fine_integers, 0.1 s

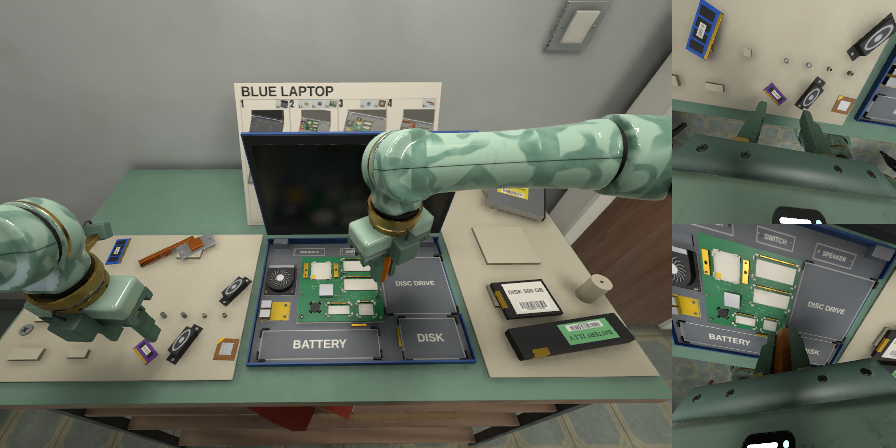R 422 -82 100, -1 -1 -100, 44 -90 0, 16. L 332 296 82, 0 0 -100, -5 -100 0, 47. Base. Head -1 47. Camera 150 -1 509, 68 -1 -73, -1 -100 0
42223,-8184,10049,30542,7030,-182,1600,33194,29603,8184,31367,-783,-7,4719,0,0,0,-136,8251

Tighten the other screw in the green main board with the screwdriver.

42269,-8194,9815,31440,-980,-180,1021,33280,29623,8178,31367,-784,-11,4719,-4,1,1,-159,8262
